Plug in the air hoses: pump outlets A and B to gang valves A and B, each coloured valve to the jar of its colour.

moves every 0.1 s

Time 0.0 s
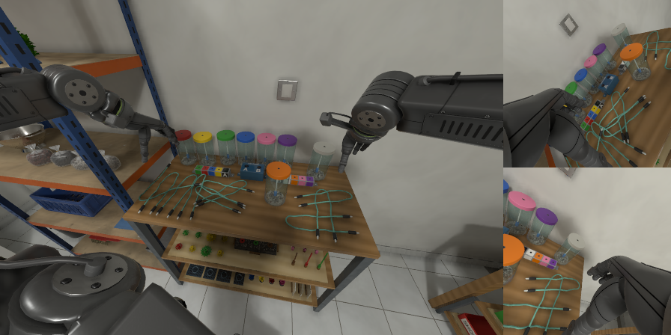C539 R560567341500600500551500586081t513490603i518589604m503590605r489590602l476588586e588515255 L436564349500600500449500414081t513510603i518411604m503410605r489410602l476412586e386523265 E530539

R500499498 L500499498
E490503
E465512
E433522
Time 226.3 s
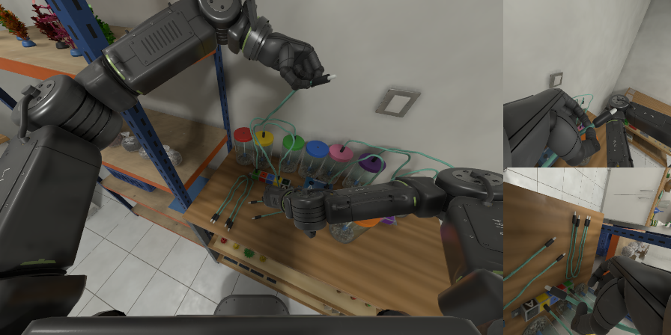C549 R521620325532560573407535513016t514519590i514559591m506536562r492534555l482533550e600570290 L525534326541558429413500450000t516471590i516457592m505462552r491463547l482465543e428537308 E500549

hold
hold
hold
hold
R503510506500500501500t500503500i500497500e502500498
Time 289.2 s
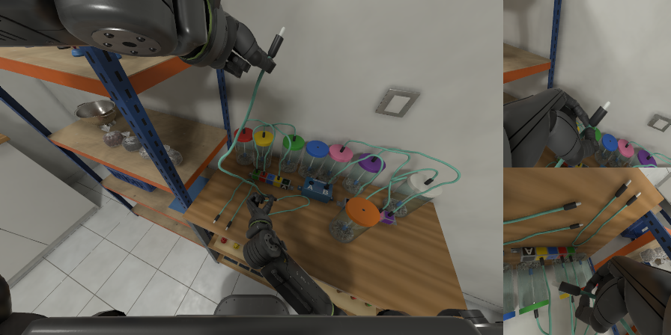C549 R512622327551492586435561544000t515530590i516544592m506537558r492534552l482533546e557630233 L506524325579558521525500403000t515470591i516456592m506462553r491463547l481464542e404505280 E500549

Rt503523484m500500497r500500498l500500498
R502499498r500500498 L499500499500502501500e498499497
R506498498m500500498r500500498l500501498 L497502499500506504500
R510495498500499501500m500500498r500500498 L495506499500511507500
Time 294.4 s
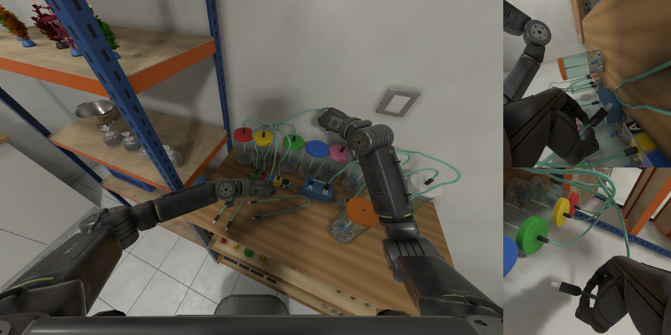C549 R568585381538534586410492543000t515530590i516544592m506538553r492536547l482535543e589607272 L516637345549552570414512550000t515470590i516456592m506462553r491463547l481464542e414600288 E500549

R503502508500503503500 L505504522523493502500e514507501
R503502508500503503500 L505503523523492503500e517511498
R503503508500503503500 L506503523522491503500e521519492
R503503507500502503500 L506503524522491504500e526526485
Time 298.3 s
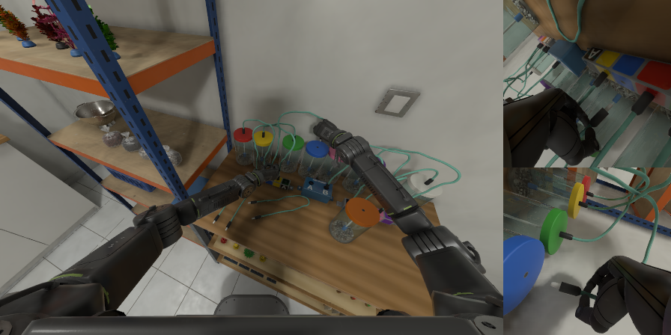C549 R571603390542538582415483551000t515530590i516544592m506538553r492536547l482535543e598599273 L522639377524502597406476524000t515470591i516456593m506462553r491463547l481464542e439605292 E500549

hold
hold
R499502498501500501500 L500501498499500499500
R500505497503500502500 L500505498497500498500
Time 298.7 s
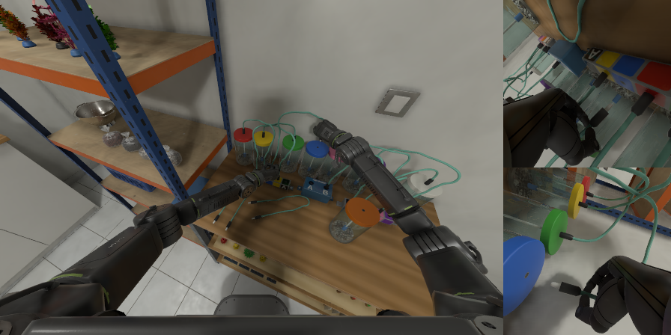C549 R572603390542538583415483550000t515530590i516544592m506538553r492536547l482535543e598598273 L522640377524503597406477524000t515470591i516456593m506462553r491463547l481464542e439605292 E500549

R500512496505500503500 L501511498495500497500
R500517495506500503500 L501517497494500496500
R499517496505500502500 L501517497495500497500
R499514497504500501500 L500514498t501485491i503515489
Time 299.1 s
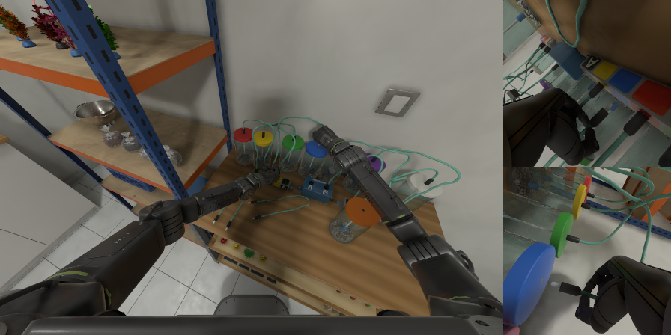C549 R572609389540534585416477549000t515530590i516544592m506538553r492536547l482535543e596603270 L523645376524508597405482525000t515470591i516456593m506462553r491463547l481464542e442603294 E500549

L499508499498500500500t502482489i504517487
R499504498 Lt502483490i504516488
Lt501486492i503514490r500500499
Lt501487493i503512491
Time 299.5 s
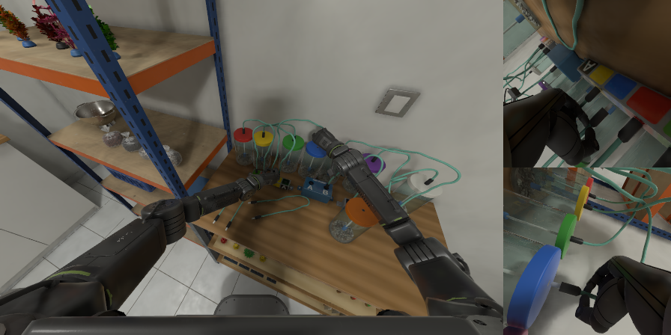C549 R572611389540533585416476549000t515530590i516544592m506538553r492536547l482535543e595605269 L523647376525509597405482526000t515470591i516456592m506462553r491463547l481464542e443602294 E500549

hold
hold
R499499499
R499500500 L500501499
R499502499 L500503499
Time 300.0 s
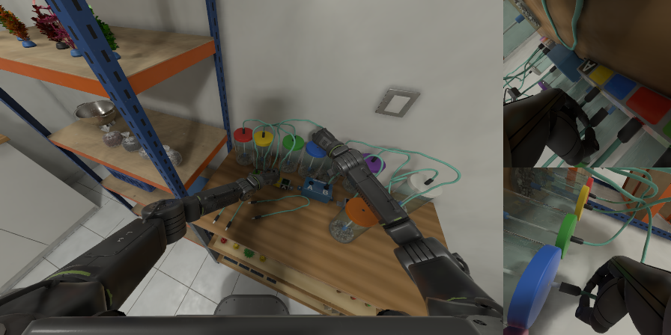C549 R572611389540533585416476549000t515530590i516544592m506538553r492536547l482535543e595605269 L523648376525509597405482526000t515470591i516456592m506462553r491463546l481464542e443602294 E500549

R499504499 L499504499
R499506499 L499505498
R499506499 L499506498t501485492i503515490
Lt501486492i503514490
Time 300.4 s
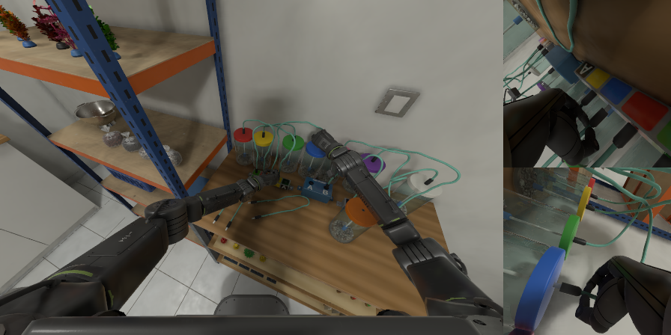C549 R572612389540533586416476549000t515530590i516544592m506538553r492536547l482535543e594605269 L523649377525509597405482526000t515470591i516456592m506462553r491463546l481464542e445602294 E500549

Lt501486493i503514491
Lt502484491i504516489
Lt502482489i504518487
Lt503479487i505519484
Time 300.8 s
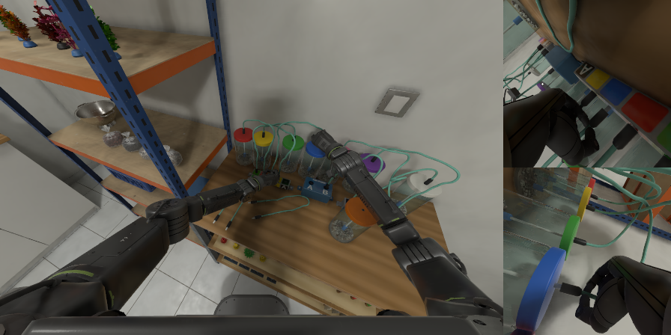C549 R572613389540533585416476549000t515530590i516544592m506538553r492536547l482535543e594606269 L523649377525509597405482526000t515470591i516456592m506462553r491463546l481464542e446602295 E500549

Lt503478485i505521482
Lt504476483i506522480
R500502500 L498501500
R501508501 L498509500
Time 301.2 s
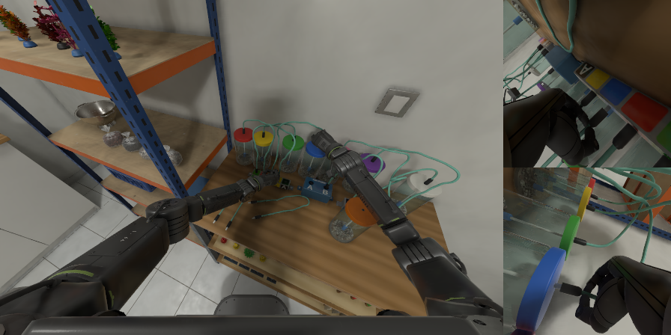C549 R572613389540533585416476549000t515530590i516544592m506538553r492536547l482535543e594605270 L523650377525509597405482526000t515470590i516456592m506462553r491463546l481464542e446602295 E500549

R502520502 L498522500
R501525501 L498525500
R501521501i506478481 L498521500
R501513502 L499511501
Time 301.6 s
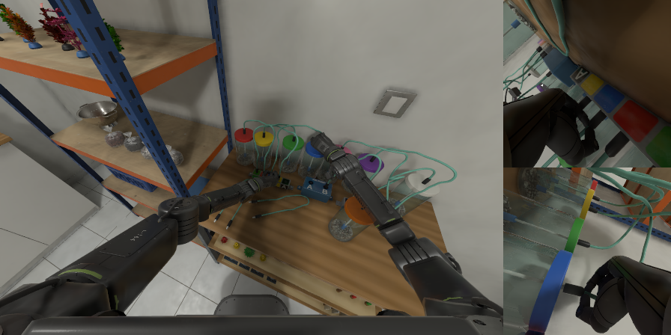C549 R573616391540532586416475548000t515531590i516544591m506538553r492536547l482535543e593607273 L524653380525507597405483526000t515470591i516456593m506462553r491463546l481464542e453601298 E500549

R501502504 L500500501t504476482i506523479
R500495505 L500495501e479502502
L499494501e486500501
Le495499501
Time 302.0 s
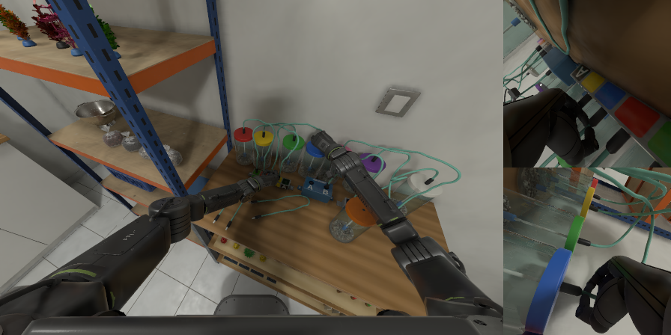C549 R572614390540533585416476549000t515531590i516544591m506538553r492536547l482535543e594605270 L523651377525510596405482526000t515470590i516456592m506462553r491463546l481464542e447601295 E500549

R500497498
hold
Rt503521486i505479483r500500499
Rt502519488i504481486l500500499 Lt503477484i505522481r500500501l500500501
Rt502513492i503488491m500499502r500500501l500499501 L500498498t502483490i504515488m500501502r500501502
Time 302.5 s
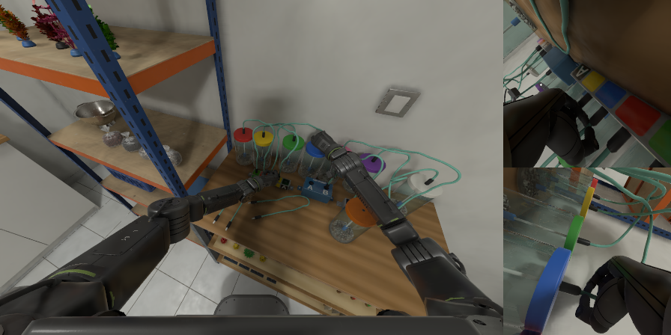C549 R572614389540533585416476549000t515530590i516544592m506538553r492536547l482535543e594606269 L523651377525509597405482526000t515470590i516456592m506462553r491463547l481464542e446601295 E500549

Rt500500499i500503498m500498506r500498505l501498504 L500499498t500498498i500499497m500500505r500501503l501502504
Rt499491501i498514500m499499506r500499505l501498506 Lt499509501i498487499m500502507r500502507l501503505
Rt499488502i498515500r500499507l500499503 Lt499512501i498485500m500501505l501502505
Rt499489502i498512501m500500502l500500501 Lt499512501i498484501
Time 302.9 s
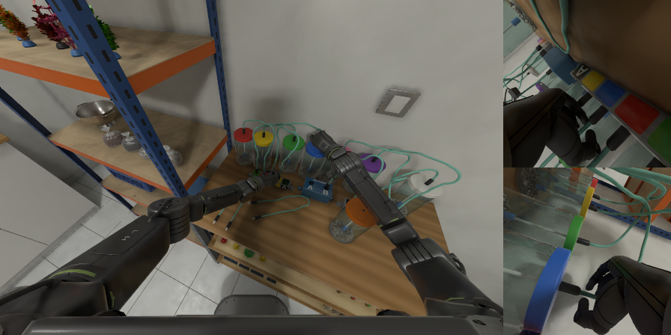C549 R572614389540533585416476549010t514523591i514555591m505536559r492534552l482533548e594606269 L523651377525509596405482526007t515476590i515450590m506464559r492466553l482467547e447601295 E500549

Rt500496500i500504500m500500504r500499504l500500501 Lt499506500i498486501m499500502r500501502l500500502
Rr500500503 Li498487501m499500503r500500501
Rt500501499r500500503l500500501 Li498487501r500500501l500500501
Rr500501502l500500501 Li498487502m500500501
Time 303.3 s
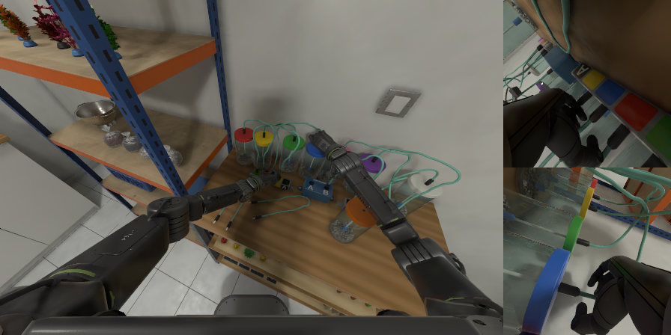C549 R572614389540533585416476549016t514519591i514559591m505536562r492533556l482533549e594606269 L523651377525509596405483526014t514481590i515444590m505464562r492466555l482467549e447601295 E500549

R501500499l500500501
Li498488502
R500500498 L504502496i498488502
R498499494r500501500 L503502492i498488503
R496499489 L501501486
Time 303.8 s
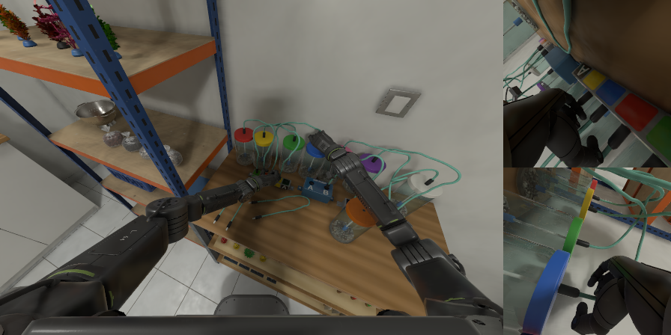C549 R572614388540533585416476549015t514520590i514559591m505536562r492534557l482533550e594606269 L522651376525509596405483526017t514481590i514441592m505464562r492466555l482467550e446601295 E500549

R491498481r500500499 L499501477t500500501i499488502
R486497473r500500499 L496500468t500499500i499489501
R482498466 L493497462i499496500
R480498464r500500499 L489494461i501507499
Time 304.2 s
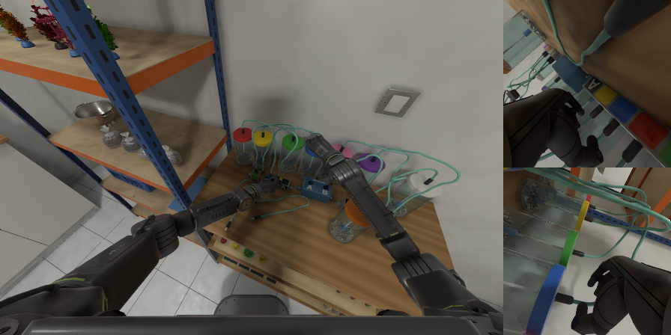C549 R566614379540533585416476549015t514520590i514559591m505536562r492534556l482533550e592610262 L520651366525510596405482526021t514481590i513431593m505464562r492466555l482467550e437609287 E500549

R481499468 L489493466i501510499
R485499475 L491494474
R491500485 L494497485
L497498493
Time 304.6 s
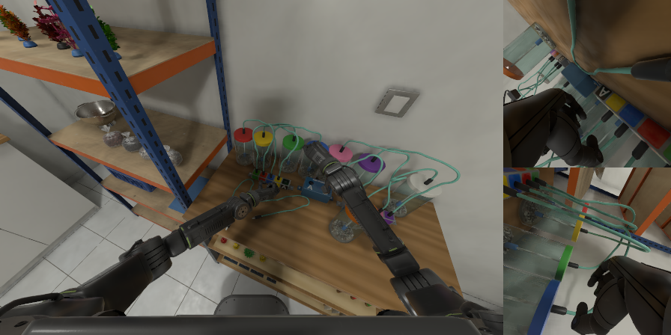C549 R562614372540533585416476549015t514520590i514559591m505536562r492534556l482533550e591615256 L518649358525509597405482526016t514481590i514440592m505464562r492466555l482467550e432617276 E500549

hold
hold
hold
hold
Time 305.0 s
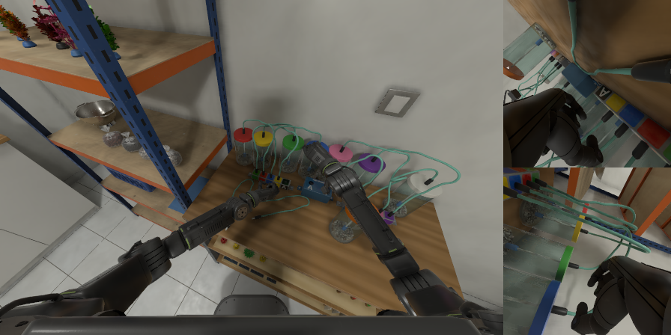C549 R562614372540533585416476549015t514520590i514559591m505536562r492534556l482533550e591615255 L518649358525509597405482526016t514481590i514440592m505464562r492466555l482467550e432618275 E500549

hold
R499499497 L499499497
R496499487498500500500 L495497488497501500500
R492500473496500501500 L489494476494502500500e492516468
R487500456492499504500 L478486463488504501500e485520453
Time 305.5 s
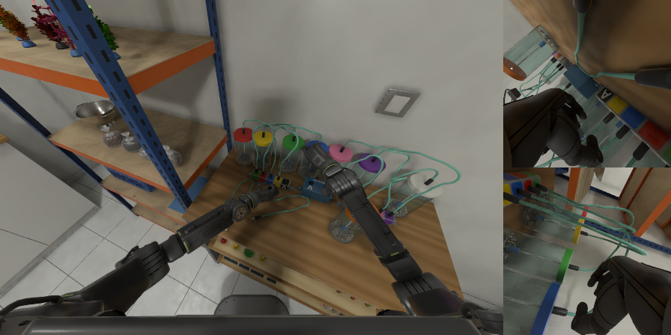C549 R561614368540535585416477549015t514520590i514559591m505536562r492534556l482533550e591615252 L517649354525512596405483527016t514481590i514440592m505464562r492466555l482467550e431620270 E500549

R483502444488498506500 L467478455484505502500e476515451
R480504441484496508500 L459472453480506503500
R478508445481496509500 L456469454479506504500
R476511453479495509500 L456469456478506504500
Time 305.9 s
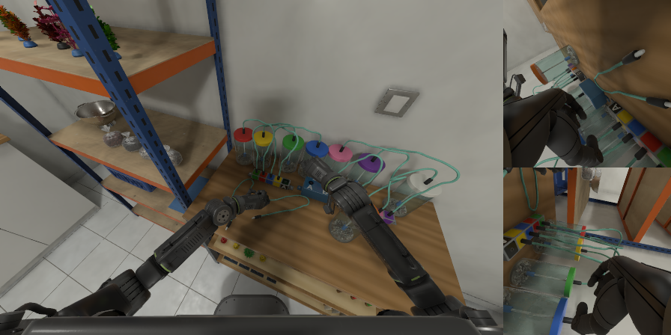C549 R555616350534551579416478550015t514520590i514559591m505536562r492534556l482533550e596614243 L505641340531533589408487537016t514481590i514440592m505464562r492466555l482467550e420623256 E500549

R475514461478495509500 L457469456478506503500
R473515467477495510500 L457470455478506503500e454479489
R472516472477495510500 L458470455479506503500
R470517477477495510500 L462473458481505503500
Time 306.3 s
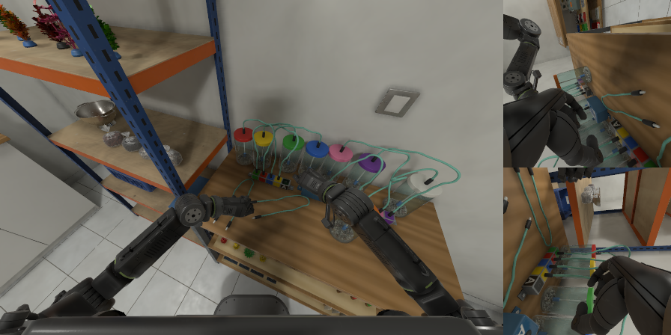C549 R547621339524571566416481551015t514520590i514559591m505536562r492534556l482533550e598612241 L492633326534553578411493545016t514481590i514440592m505464562r492466555l482467550e404616251 E500549

R469518482478495509500 L467477464483505502500
R467519486478495509500 L473482471486504502500
R464520489478495509500 L480487478490503501500
R462521491477495509500 L488492486494501501500
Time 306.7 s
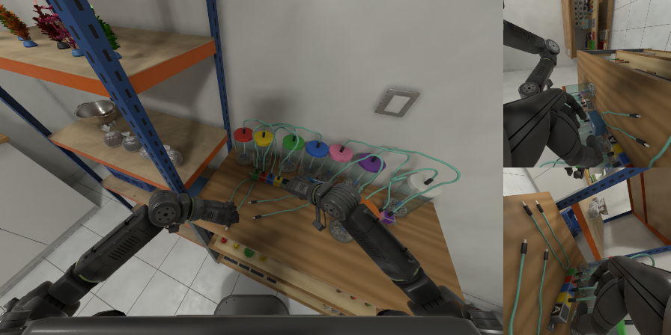C549 R535628332512588547415485550015t514520590i514559591m505536562r492534556l482533550e595614248 L481625314536567565413499550016t514481590i514440592m505464562r492466555l482467550e393608249 E500549

R459522493477496509500e471513523
R457523494478496509500 L498498497
R453524496478496509500
R450525497478495509500e471504531
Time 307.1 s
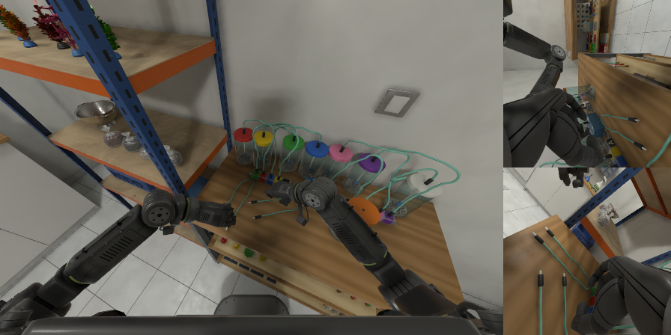C549 R519638329499598519414489550015t514520590i514559591m505536562r492534556l482533550e584618256 L479624312536570562414500550016t514481590i514440592m505464562r492466555l482467550e391607249 E500549

R447526498478495509500e469502532
R445527498478496508500e468499534
R444528498477496508500e464498533
R444529498477497508500e458498530
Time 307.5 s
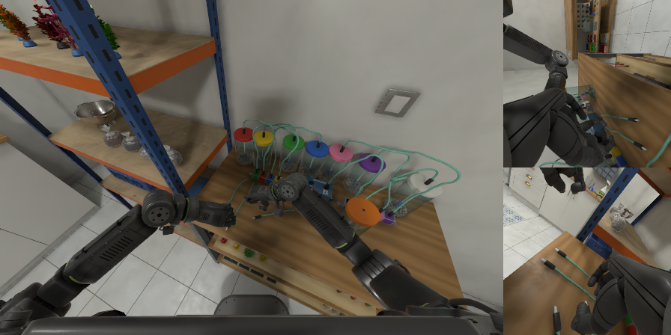C549 R500647328489599491412494547015t514520590i514559591m505536562r492534556l482533550e573618267 L479624312536570562414500550016t514481590i514440592m505464562r492466555l482467550e392607249 E500549

R445530497478497508500e457496528
R453528497480498507500e464492527
R464524497483498505500e473489525
R478520498486499504500e480490519
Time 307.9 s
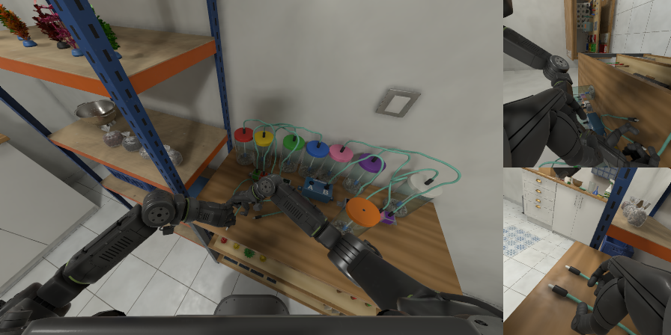C549 R483657327481592466411499545015t514520590i514559591m505536562r492534556l482533550e561616277 L479624312536570562414500550016t514481590i514440592m505464562r492466555l482467550e392607248 E500549

R488515499489500503500
R495509499
hold
R500501499500500501500
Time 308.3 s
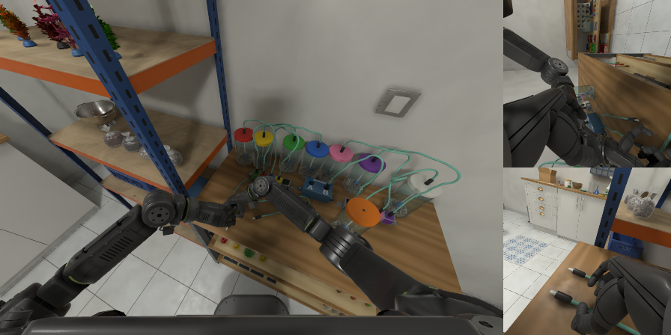C549 R479661326479588457411501545015t514520590i514559591m505536562r492534556l482533550e557615280 L479624311536570562414500550016t514481590i514440592m505464562r492466555l482467550e392607248 E500549

hold
hold
hold
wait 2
R503499499 L502500499
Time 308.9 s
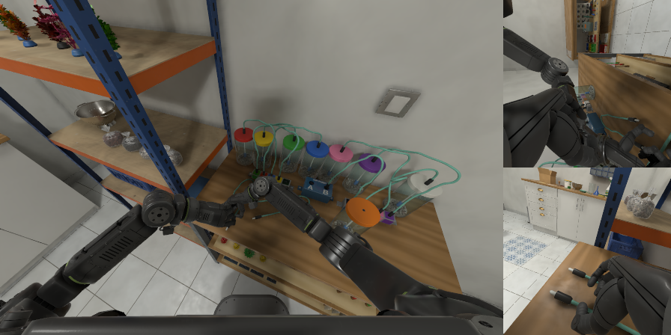C549 R479661326479588457411500545015t514520590i514559591m505536562r492534556l482533550e557615279 L479624312536570562414500550016t514481590i514440592m505464562r492466555l482467550e392607248 E500549

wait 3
L501499499
hold
hold
R498510493t500505500i500495500
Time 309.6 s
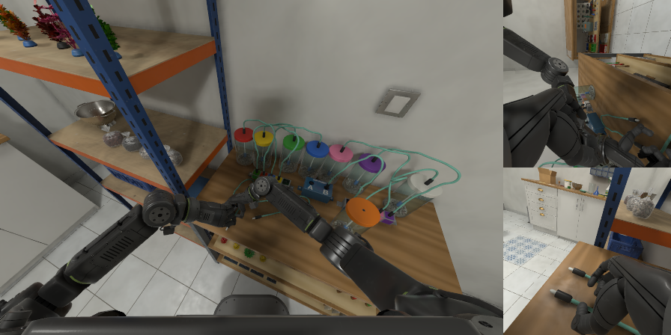C549 R480661326479588457411500545015t514520590i514559591m505536562r492534556l482533550e557615279 L479624312536570562414500550016t514481590i514440592m505464562r492466555l482467550e392607249 E500549

R496519489500501500500
R496524490i500495500
R498521494500501500500i500495500
R500514497
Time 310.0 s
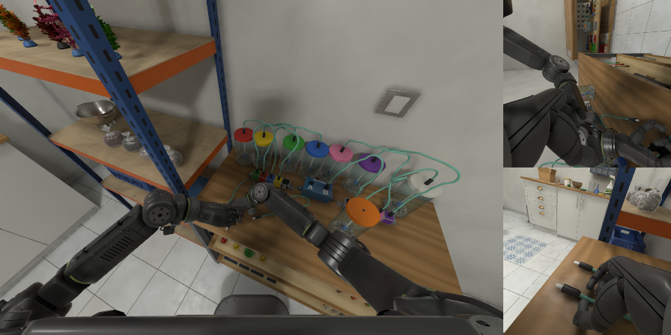C549 R478668324478588457411500545008t514525590i515554591m505536562r492534556l482533550e555617277 L479624312536570562414500550016t514481590i514440592m505464562r492466555l482467550e392607249 E500549

Rt500502500i500495500
Rt501502500i501495500
Rt500503500i501495500
Rt500503500i501495500
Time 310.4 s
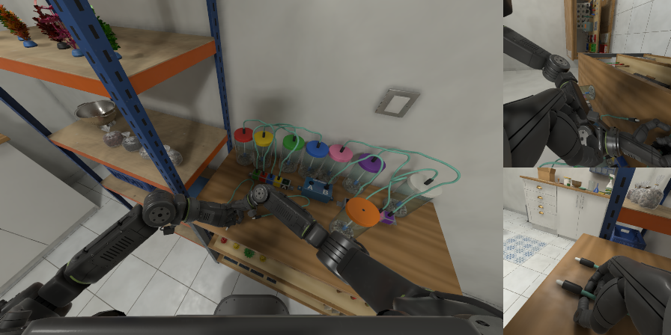C549 R478669324478588457411500546004t515526590i515549592m505536562r492534556l482533550e555617277 L479624312536570562414500550016t514481590i514440592m505464562r492466555l482467550e392607249 E500549

Ri500495500
Rt499503501i500495500
Rt499504500i500495499
Rt500505500
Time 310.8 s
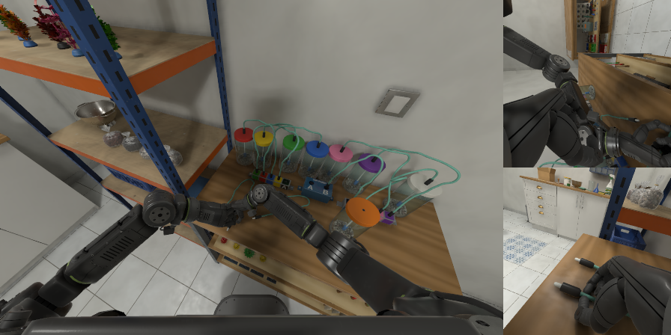C549 R478669324478588457411500546000t515528591i516544592m505536562r492534556l482533550e555617277 L479624312536570562414500550016t514481590i514440592m505464562r492466555l482467550e392607249 E500549

Ri501495498
Rt500506497i501493496
Rt502518489i504483487m500500498r500500498l501500499
Rt504527479i507476476m500500497l501500498
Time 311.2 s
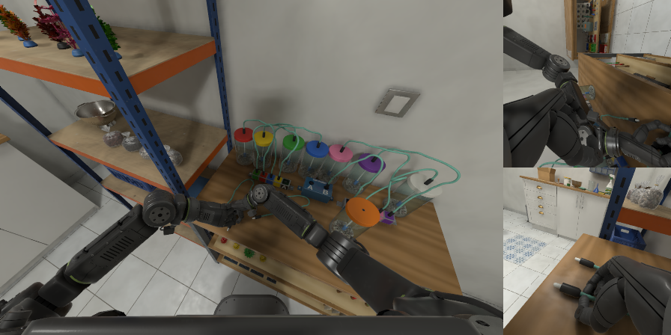C549 R478669324478588457411500546000t515529591i516544592m505536562r492534555l482533549e555617277 L479624312536570562414500550016t514481590i514440592m505464562r492466555l482467550e392607249 E500549

Rt504528477i507475474r500500497
Rm500500497l501500498
Rr500500498l501500498
R501489499m500500497r500500498
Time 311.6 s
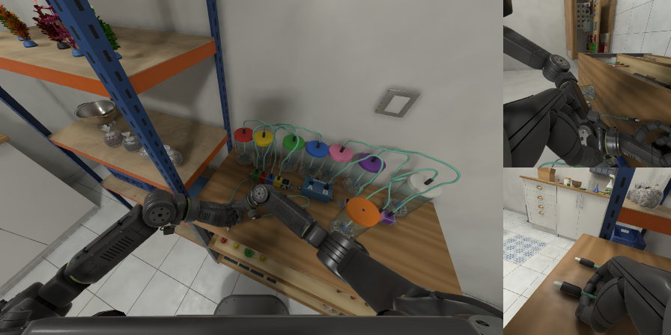C549 R478669324478588457411500546000t515531590i516544592m505536558r492534552l483533547e555617277 L479624312536570562414500550016t514481590i514440592m505464562r492466555l482467550e392607249 E500549

R500474499r500500498l500500498
R500457499t504525480i507475477m500500497r500500498
R501444499t503523483i506477480r500500498l500500498e520488513
R502438498499500501500t504525480i507475477m500500498r500500498e522484518
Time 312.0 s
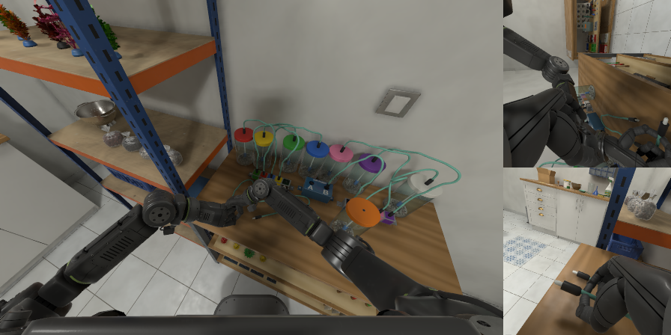C549 R478660324478588458411500546000t515531590i516545592m505537555r492534550l482533545e559615278 L479624312536570562414500550016t514481590i514440592m505464562r492466555l482467550e392607248 E500549

R502436498498500502500t504527477i507474473m500501498r500501498l500501499
R501435499497501503500t505527477e515482518
R501435499497501503500e515478522
R501435499497501503500r500501499l500501499e517471526
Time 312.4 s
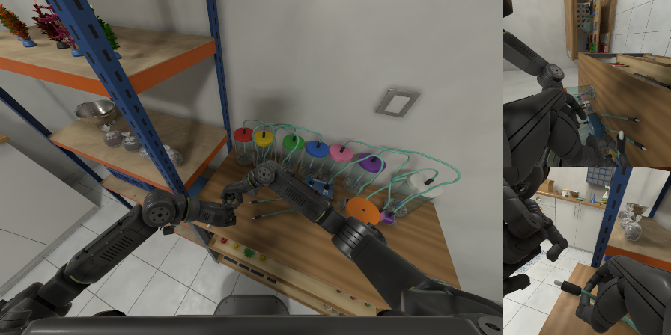C549 R478635324476587456412499547000t515531590i516545592m505537553r492534548l482534544e565609285 L479624312536570562414500550016t514481590i514440592m505464562r492466555l482467550e392607249 E500549

R501435498496500504500e517467527
R501435499496501505500e516464526
R501435499495501505500r499501499e511467522
R502435499495501505500e510466521
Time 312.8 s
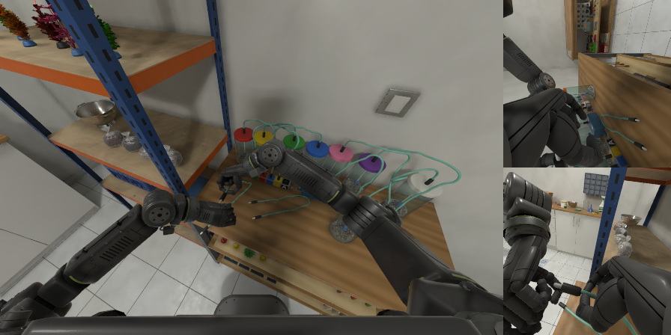C549 R478613324471583453412497548000t515532590i516545592m505538553r492535547l482535543e571597294 L479624312536570562414500550016t514480590i514440592m505464562r492466555l482467550e392607248 E500549

R501436498494501506500e507468519
R501436499493502506500e505471516
R502436499492502507500e505469515
R502436498491501508500e504469514
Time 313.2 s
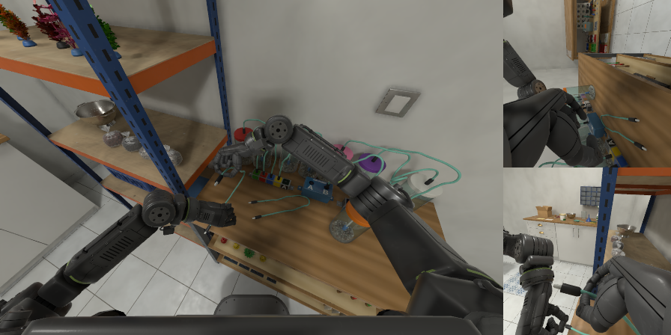C549 R478591323464577448414494550000t515532590i516545592m505538553r491536547l482535543e574587300 L479624312536570562414500550016t514480590i514440592m505464562r492466555l482467550e392607248 E500549

R503436498490501508500
R504436495488501507500e500473511
R505437491487500506500e503469510
R507444487487499504500e505469508
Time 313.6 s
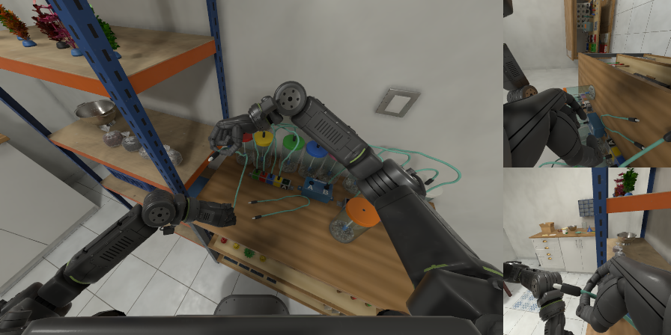C549 R479568322458567439415494552000t515532590i516545592m505538553r491536547l482535543e575576304 L479624311536570562414500550016t514480590i514440592m505464562r492466555l482467550e392607248 E500549

R509453484488498501500e509467506
R510466483490498500500e509475503
R509477483493498500500e510484500
R506488488496499500500e506493499
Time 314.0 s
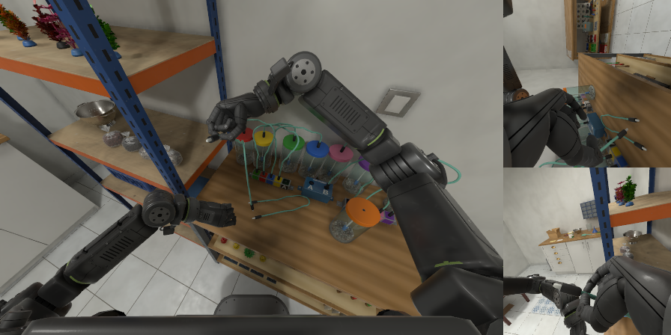C549 R482555317458558430414499551000t515532590i516545592m505538553r491536547l482535543e578567305 L479624311536570562414500550016t514480590i514440592m505464562r492466555l482467550e392607248 E500549

R503494493
Rt504526478i507473474
R501499498t503523483i506476479m500501499l500501500
Rt502519487i505478483m500501498r500501499l500501499
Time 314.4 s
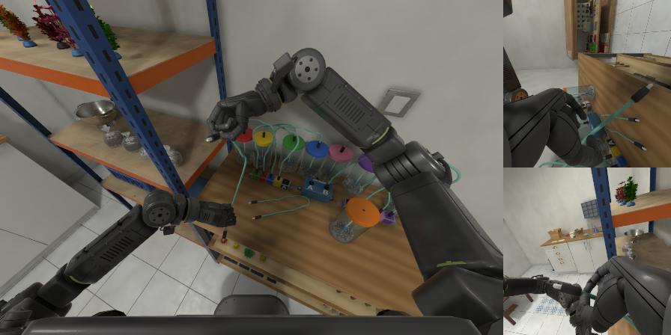C549 R482554315459557429414500551000t515532590i516545592m505538553r491536547l482535542e579566305 L479624312536570562414500550016t514480590i514440592m505464562r492466555l482467550e392607248 E500549

Rt502515491i504482488
Rt502514492i504484489
Ri504484488m500500501
Rl500500501
